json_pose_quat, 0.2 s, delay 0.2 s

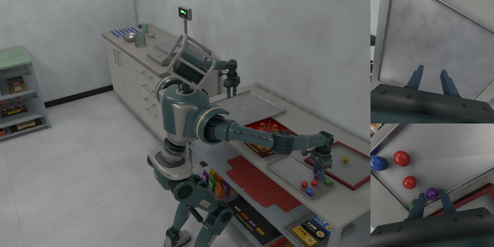R 477 -494 28, -1 -1 -100, 31 95 -2, 36. L 519 280 132, 1 0 -100, 98 20 1, 43. Base. Camera -672 -1299 1118, 40 76 -52, 87 -49 -5
{"right": {"position": [0.477, -0.494, 0.028], "rotation": [0.002, -0.157, -0.988, 0.008], "gripper": 0.036}, "left": {"position": [0.519, 0.280, 0.132], "rotation": [0.004, 0.631, 0.776, 0.001], "gripper": 0.043}, "base": [0.000, 0.000, 0.000]}

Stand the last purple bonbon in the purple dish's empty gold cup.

{"right": {"gripper": 0.029}}
